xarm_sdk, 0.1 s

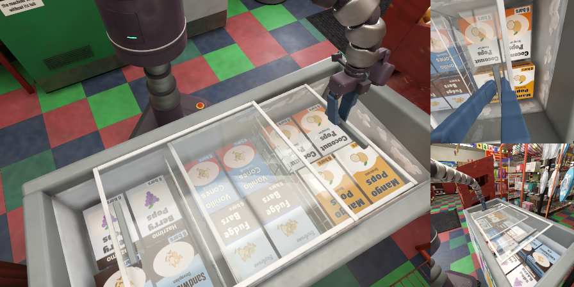R 153 752 794, 16 16 -98, -71 71 0, 16. Camera 768 517 1540, -47 -15 -87, -31 95 0
arm.set_servo_cartesian([153.3, 751.5, 793.9, -179.9, 12.7, -135.0])
arm.set_gripper_position(115)

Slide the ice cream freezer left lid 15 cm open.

arm.set_servo_cartesian([150.2, 753.9, 794.2, -179.6, 13.6, -134.9])
arm.set_gripper_position(71)
